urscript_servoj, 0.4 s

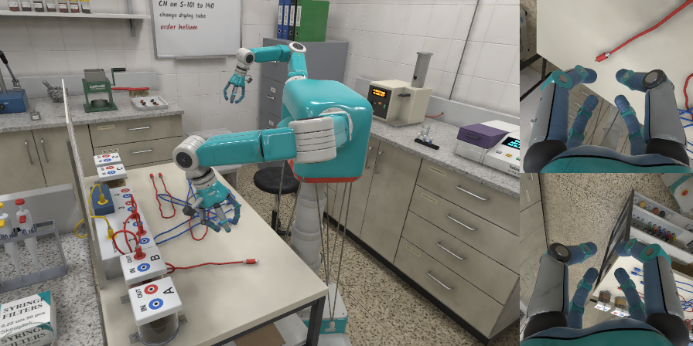R joints 74 120 -63 131 106 -73 -57, 330 -443 245, 29 0 -96, 1 100 0, 34, tips 0 -24 124, 24 0 123, 0 24 123, -24 0 123. L joints 84 86 -92 97 -71 96 36, 365 466 137, -38 5 -93, 91 20 -36, 34, tips 0 24 123, 24 0 123, 0 -24 123, -24 0 123. Torso joints 505. Base. Camera 366 1202 649, -10 -89 -44, -99 10 4
servoj([1.2910, 2.0898, -1.0956, 2.2908, 1.8464, -1.2661, -1.0007]) # right
rq_move(187) # right
set_thumb([0.000, -0.024, 0.124]) # right
set_index([0.024, 0.000, 0.123]) # right
set_middle([0.000, 0.024, 0.123]) # right
set_ring([-0.024, 0.000, 0.123]) # right
servoj([1.4637, 1.5050, -1.6000, 1.6987, -1.2423, 1.6727, 0.6314]) # left
rq_move(186) # left
set_thumb([0.000, 0.024, 0.123]) # left
set_index([0.024, 0.000, 0.123]) # left
set_middle([0.000, -0.024, 0.123]) # left
set_ring([-0.024, 0.000, 0.123]) # left
set_torso([0.505])
set_base([0.000, 0.000, 0.0000])

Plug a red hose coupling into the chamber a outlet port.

rq_move(186) # right
set_index([0.024, 0.000, 0.124]) # right
set_ring([-0.024, 0.000, 0.124]) # right
servoj([1.4144, 1.4121, -1.6631, 1.5909, -1.1362, 1.7608, 1.0190]) # left
set_index([0.023, 0.000, 0.123]) # left
set_middle([0.000, -0.025, 0.123]) # left
set_base([0.000, 0.000, -0.0002])
